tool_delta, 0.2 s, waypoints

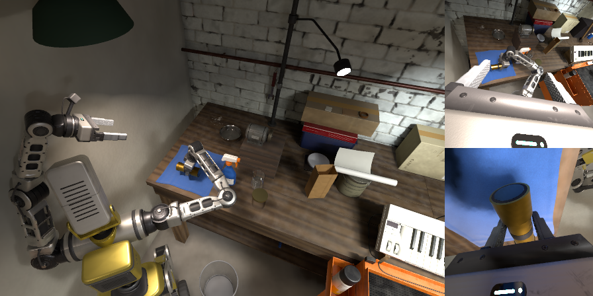R -189 1028 814, -25 96 10, -37 0 -93, 51. L -368 525 593, 68 54 50, 65 -13 -75, 110. Base. Camera 1100, 0 72 69, 100 1 0

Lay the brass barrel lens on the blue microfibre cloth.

R494498536500499500489 L500501500
